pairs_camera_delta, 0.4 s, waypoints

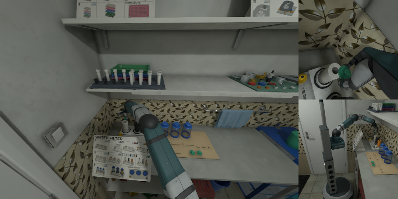R -222 177 957, 0 87 50, -45 -44 77, 24, tips 15 19 124, 15 73 125, 6 44 67. Base. Camera 847, 0 -86 -50

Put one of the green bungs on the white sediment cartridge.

position x=-21 y=+11 z=+16 rotation rx=+0.5 ry=-0.9 rz=-0.5 grip=-14 thumb thumb_x=+0 thumb_y=+6 thumb_z=-1 index index_x=+1 index_y=-6 index_z=-1 middle middle_x=+0 middle_y=+0 middle_z=+0 | base forward=+0 left=+0 turn_left=+0.0
